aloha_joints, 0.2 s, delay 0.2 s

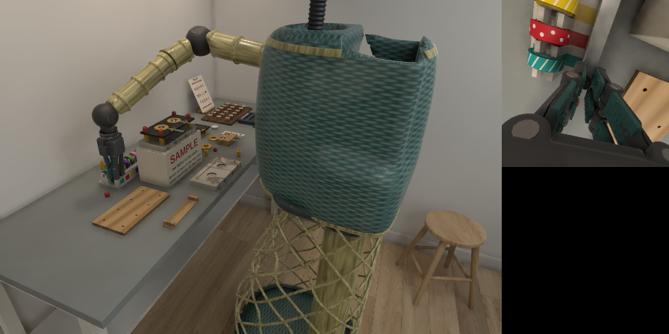R joints 98 8 62 88 -81 -63 -20, 729 148 919, 1 0 -100, -99 -10 -1, 11. Torso joints 754. Base. Camera -202 945 1575, 36 -79 -49, -91 -42 2
[1.710, 0.141, 1.081, 1.537, -1.408, -1.107, -0.349, 0.09, 0.754, 0.000, 0.000, 0.000]

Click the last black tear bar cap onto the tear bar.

[1.693, 0.134, 1.068, 1.524, -1.414, -1.094, -0.352, 0.06, 0.753, 0.000, 0.000, 0.000]
